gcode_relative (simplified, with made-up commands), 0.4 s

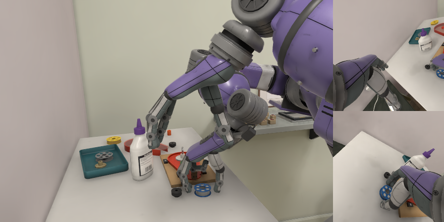R 422 100 917, 0 0 -100, 98 -20 0, 52, tips 15 13 124, 24 80 125, 7 81 125, -10 40 66. L 458 285 1108, 0 0 -100, -98 20 0, 96, tips 15 12 123, 21 -106 124, 4 -106 125, -13 -107 122. Base. Camera 491 721 1261, 1 -97 -23, -100 0 -5

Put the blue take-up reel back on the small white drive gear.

T1 G91 G1 X0.0 Y0.0 Z0.0 A0.0 B0.0 C0.0 S41.2
T1 M100 (thumb) -0.1 6.3 0.1
T1 M100 (index) 0.3 -5.1 0.0
T1 M100 (middle) 0.0 -4.2 0.0
